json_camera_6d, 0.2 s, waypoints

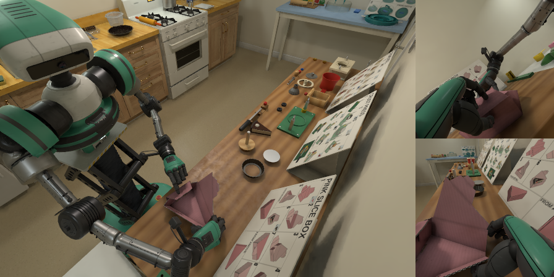R -13 305 744, -18 12 98, 92 -32 21, 59, tips 16 10 124, 21 77 127, 4 91 125, -13 94 121, -28 95 107. L -118 199 809, 34 94 4, -29 7 95, 17, tips 14 -28 125, 21 -76 125, 6 -44 74, -10 -40 66, -22 -39 59. Base. Camera 1658, -2 -69 -72
{"right": {"position": [-0.013, 0.305, 0.744], "rotation": [-0.342, -0.939, 0.049, 0.923, -0.325, 0.207], "gripper": 0.059, "thumb": [0.016, 0.010, 0.124], "index": [0.021, 0.077, 0.127], "middle": [0.004, 0.091, 0.125], "ring": [-0.013, 0.094, 0.121], "little": [-0.028, 0.095, 0.107]}, "left": {"position": [-0.118, 0.199, 0.809], "rotation": [-0.895, 0.334, -0.295, -0.289, 0.068, 0.955], "gripper": 0.017, "thumb": [0.014, -0.028, 0.125], "index": [0.021, -0.076, 0.125], "middle": [0.006, -0.044, 0.074], "ring": [-0.010, -0.040, 0.066], "little": [-0.022, -0.039, 0.059]}, "base": [0.000, 0.000, 0.000]}

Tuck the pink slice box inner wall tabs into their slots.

{"right": {"position": [-0.013, 0.305, 0.744], "rotation": [-0.341, -0.939, 0.049, 0.923, -0.325, 0.207], "gripper": 0.036, "thumb": [0.016, 0.033, 0.123], "index": [0.021, 0.066, 0.125], "middle": [0.004, 0.091, 0.125], "ring": [-0.013, 0.094, 0.121], "little": [-0.028, 0.094, 0.107]}, "left": {"position": [-0.118, 0.199, 0.809], "rotation": [-0.895, 0.334, -0.295, -0.289, 0.068, 0.955], "gripper": 0.016, "thumb": [0.015, -0.029, 0.125], "index": [0.022, -0.076, 0.126], "middle": [0.006, -0.044, 0.074], "ring": [-0.010, -0.040, 0.066], "little": [-0.021, -0.039, 0.059]}, "base": [0.000, 0.000, 0.000]}
